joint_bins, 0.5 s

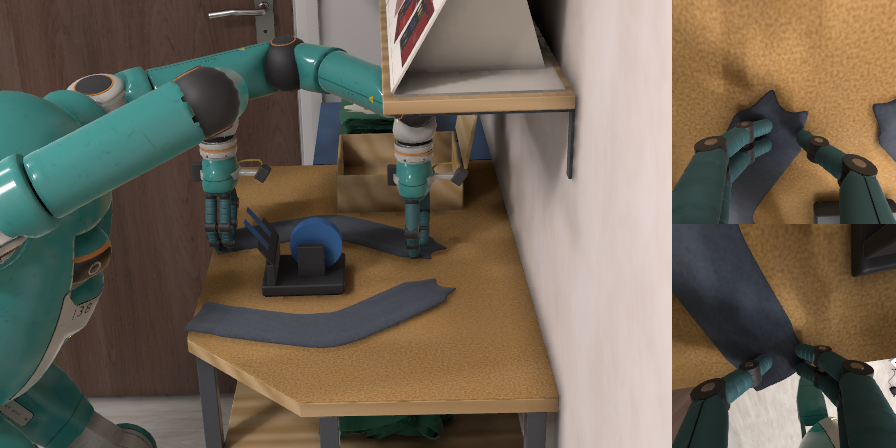R joints 148 12 -91 95 -69 70 19, 310 182 17, 1 0 -100, -1 -100 0, 25, tips 0 -22 145, 12 20 146, -12 20 146. L joints 122 56 -83 76 -81 88 -46, 622 174 18, 0 1 -100, -2 -100 -1, 26, tips 0 22 145, 12 -21 147, -12 -21 147. Torso joints 316. Base. Camera 745 -1443 774, -14 90 -41, 99 13 -4

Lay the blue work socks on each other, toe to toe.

127 126 128 126 128 128 128 0 128 145 121 128 115 123 128 116 124 127 129 128 128 127 127 127 36 128 124 128 128 131 127 128 131 127 128 128 128 128
